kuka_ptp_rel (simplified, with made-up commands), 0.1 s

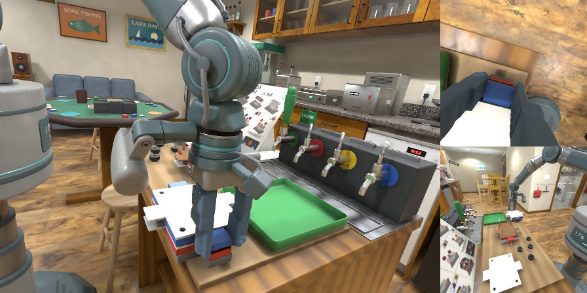R joints 59 64 69 0 47 -145, 382 -593 52, 0 -1 -100, -100 7 0, 39. Torso joints 258. Camera 228 -828 295, 53 79 -30, 84 -53 10

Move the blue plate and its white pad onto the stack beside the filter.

PTP_REL {A1 0.03, A2 0.08, A3 -0.02, A4 0.03, A5 0.00, A6 -0.29}
GRIP(51.2)
